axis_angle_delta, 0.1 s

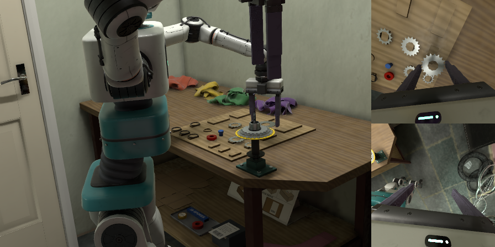R 333 -425 460, 0 0 -100, 0 -100 0, 128. L 496 322 80, 0 1 -100, 88 -47 0, 80. Base. Camera 136 -1299 650, 4 95 -32, 99 -6 -8

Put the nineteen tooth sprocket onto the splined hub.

right position: 0.0 0.0 0.0
left position: -1.3 -3.7 3.5; rotation: -0.11 0.96 -0.26 0.3; gripper: 7.1
base: 0.0 0.0 0.0
